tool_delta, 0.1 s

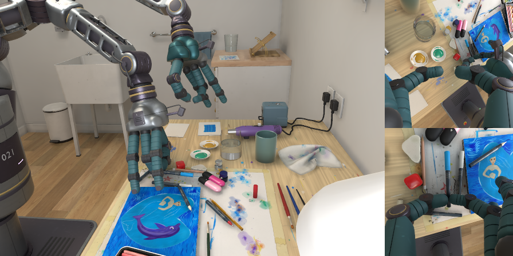R -120 487 822, 18 94 -29, -23 -24 -94, 1, tips 0 -17 208, 37 124 233, 0 13 212, -37 124 232. L -14 315 1002, 11 86 -50, -57 -36 -74, 26, tips 0 29 208, 37 -164 207, 0 -25 211, -37 -164 207. Camera 514, -2 38 92, 100 4 0

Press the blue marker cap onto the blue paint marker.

R496500516500500502499t500512493i500500501m500481489r500499500 L487493495513496522501t500500500i500500500m500500500r500501500
